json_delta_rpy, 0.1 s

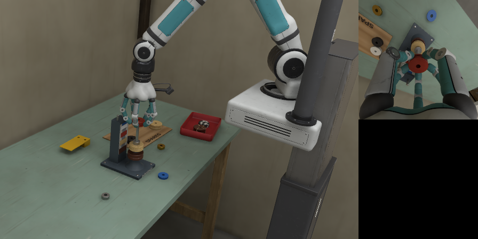R 458 262 195, 0 0 -100, 24 97 0, 41, tips 0 -28 146, 27 -9 147, 17 23 146, -16 23 146, -27 -8 146. Camera -269 1315 789, 43 -80 -41, -85 -52 12

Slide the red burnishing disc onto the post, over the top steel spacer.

{"arm": {"position": {"x": 0.3, "y": 0.0, "z": -5.5}, "grip": 0.16}}
